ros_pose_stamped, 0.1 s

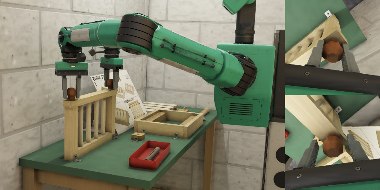R 607 -43 242, 0 0 -100, 79 -61 0, 56. L 649 284 242, 0 0 -100, 82 57 0, 34. Camera 69 1591 475, 23 -96 -16, -97 -24 3
right_pose: {position: {x: 0.6072, y: -0.0432, z: 0.2419}, orientation: {x: -0.897, y: -0.441, z: 0.002, w: 0.000}}
right_gripper: {position: 0.0565}
left_pose: {position: {x: 0.6492, y: 0.2841, z: 0.2418}, orientation: {x: -0.462, y: -0.887, z: 0.001, w: 0.000}}
left_gripper: {position: 0.0339}

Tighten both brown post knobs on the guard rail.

right_pose: {position: {x: 0.6075, y: -0.0435, z: 0.2421}, orientation: {x: -0.897, y: -0.441, z: 0.002, w: 0.000}}
right_gripper: {position: 0.0165}
left_pose: {position: {x: 0.6491, y: 0.2847, z: 0.2416}, orientation: {x: -0.463, y: -0.887, z: 0.002, w: 0.001}}
left_gripper: {position: 0.0003}
